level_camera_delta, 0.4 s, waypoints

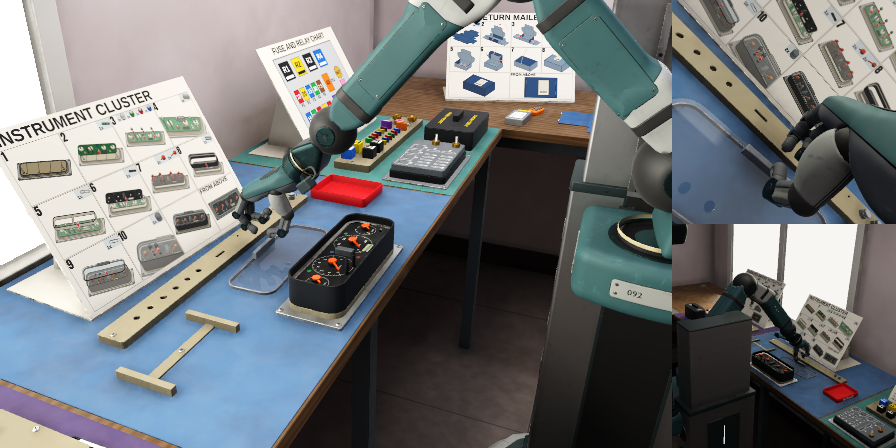R -132 479 954, -6 100 2, -94 -7 34, 8, tips 17 31 107, 18 63 108, 7 44 74. Base. Camera 514, 0 43 90, 100 1 0

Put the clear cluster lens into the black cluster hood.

R501530500500500500501t500500500i500500500m500500500 B500500500
